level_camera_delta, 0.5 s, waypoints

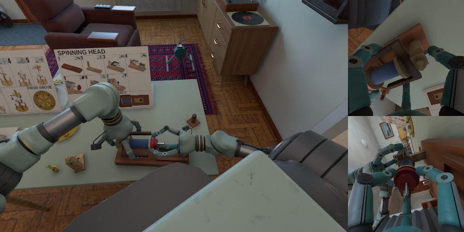R -70 555 300, -100 7 4, 1 67 -74, 49, tips 0 -30 146, 29 14 147, -28 20 147. L -176 556 301, 7 100 -2, -100 7 4, 109, tips 0 56 147, 56 -32 147, -58 -33 147. Base. Head -32 52. Camera 1429, 0 79 61, 100 0 0

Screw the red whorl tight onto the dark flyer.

R500500500500500500516t500490501i506508499m494501500 L500500501501500500485t501497500i477503500m523506501 B500500500
